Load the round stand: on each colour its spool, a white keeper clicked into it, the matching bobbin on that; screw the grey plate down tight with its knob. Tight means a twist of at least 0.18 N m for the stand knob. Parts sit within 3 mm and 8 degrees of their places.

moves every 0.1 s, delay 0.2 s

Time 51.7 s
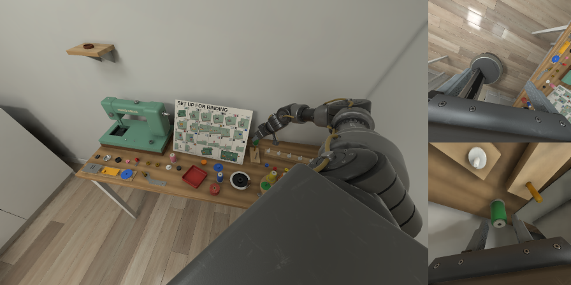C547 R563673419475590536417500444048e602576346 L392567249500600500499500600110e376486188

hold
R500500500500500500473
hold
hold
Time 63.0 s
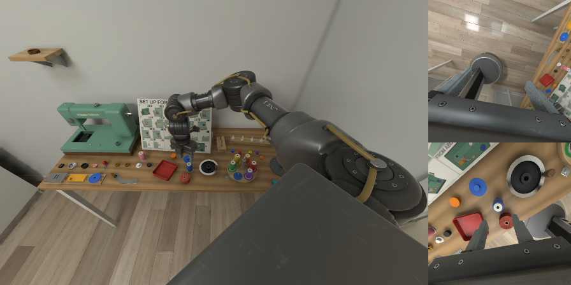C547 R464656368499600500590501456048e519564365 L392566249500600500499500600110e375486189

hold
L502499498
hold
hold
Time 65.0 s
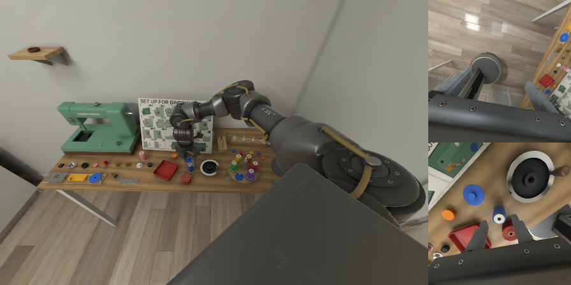C547 R467668369500600500586500448048e521571363 L392567249500600500499500600110e376486188

R500512500
hold
hold
hold
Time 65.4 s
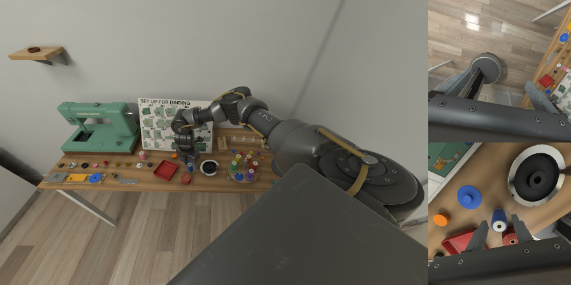C547 R467675369500600500586500448048e519575361 L392567249500600500499500600110e376486188

R500500500500500500472
hold
hold
hold
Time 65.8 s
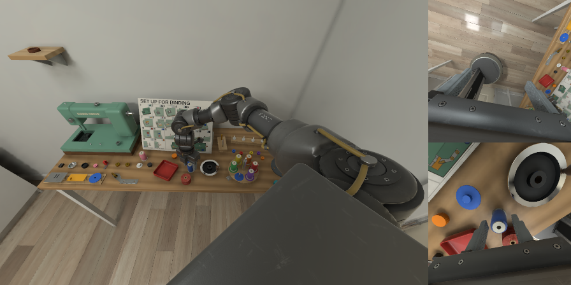C547 R467675369500600500586500448044e519576361 L392567249500600500499500600110e376486188

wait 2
R500498500
R500494500
R500485500
R501475500
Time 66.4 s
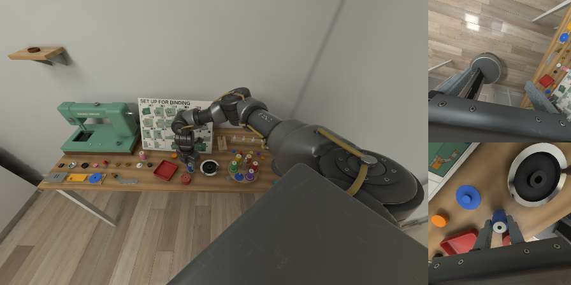C547 R467675369500600500586500448029e519576361 L392567249500600500499500600110e376486188

R505463499500499500500
R511453498500497500500
R521451496500495500500e526465512
R531455494499493500500e533460511
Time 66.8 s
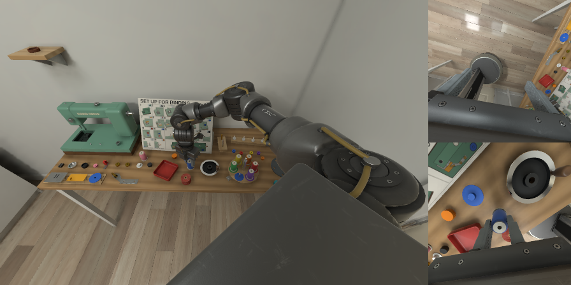C547 R468666369500600500586500449029e522570363 L392567249500600500499500600110e376486188

R542466491499490500500e541467509
R550478490499488499500e548477505
R556490489500487499500
R556496489500487500500
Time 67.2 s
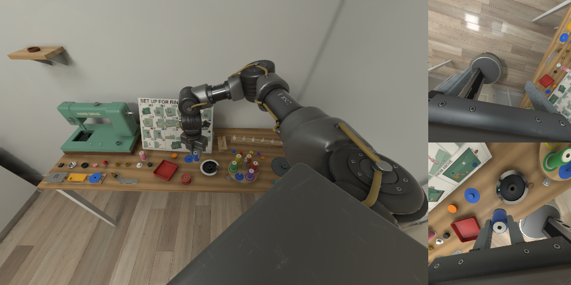C547 R479648367499600500590501457029e536556368 L392566249500600500499500600110e376486188

R557502488499487500500
R557503488499487500500
R555506489500487500500
R554511489500487499500
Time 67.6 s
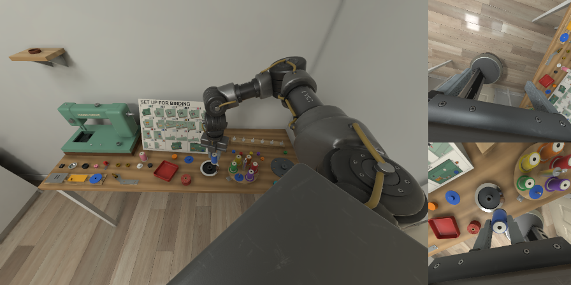C547 R502647362499600500597501475029e558554367 L392568249500600500499500600110e375487188

R549519490500489499500
R539527492500491500500
R528531494500494500500
R514528497500497500500
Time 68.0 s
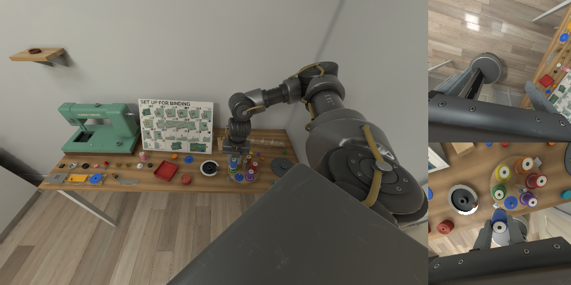C547 R523651358500600500600500492029e578557363 L392568249500600500499500600110e375487188

R505519499
R501508500
hold
hold
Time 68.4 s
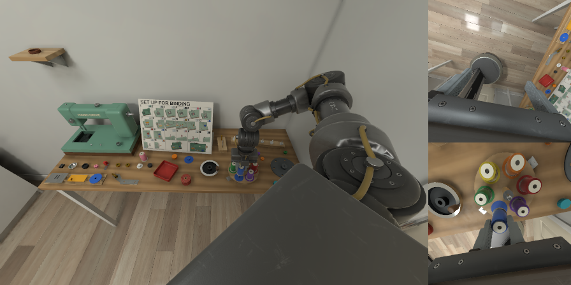C547 R531662356500600500600500498029e583562360 L392568249500600500499500600110e375487188

hold
R499501500
R499502500
R499504500
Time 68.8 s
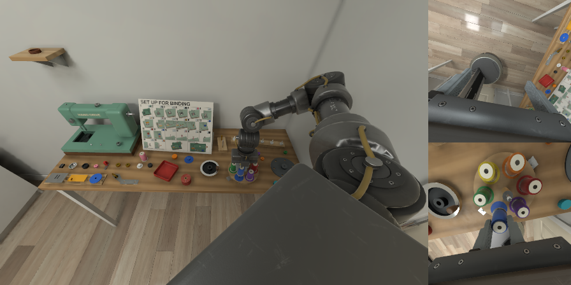C547 R532663357500600500600500498029e584562360 L392568249500600500499500600110e375487188

R500505500
R500506499
R500505500
R500505500
